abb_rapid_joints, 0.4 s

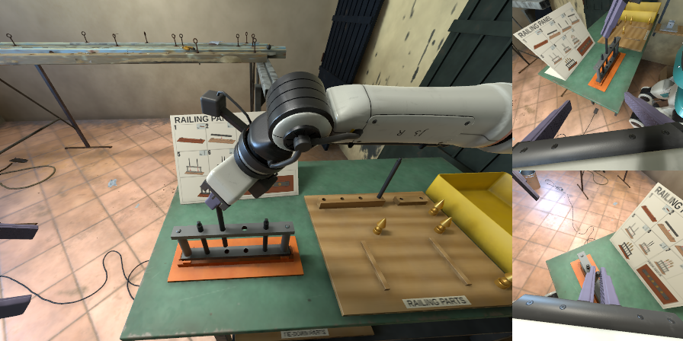R joints 102 23 -88 114 -98 64 -141, 430 78 233, 31 47 -82, 83 -55 0, 11. L joints 99 123 -85 130 126 -71 -47, 303 351 231, 43 -56 -71, -80 -61 0, 128. Torso joints 345. Base. Camera 156 -1 526, 78 -1 -63, -1 -100 0
T_ROB_R: MoveAbsJ [102.1,23.1,-87.8,114.0,-98.2,63.7,-140.6], vmax, fine, tool0;
T_ROB_R: g_MoveTo 10.9;
T_ROB_L: MoveAbsJ [99.2,122.8,-85.2,129.7,126.3,-71.2,-47.3], vmax, fine, tool0;
T_ROB_L: g_MoveTo 128.0;
Set_torso [345.4];
Set_base [0.0,0.0,0.0];

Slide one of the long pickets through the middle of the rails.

T_ROB_R: MoveAbsJ [99.2,23.2,-90.4,115.1,-102.8,61.8,-139.1], vmax, fine, tool0;
T_ROB_R: g_MoveTo 0.0;
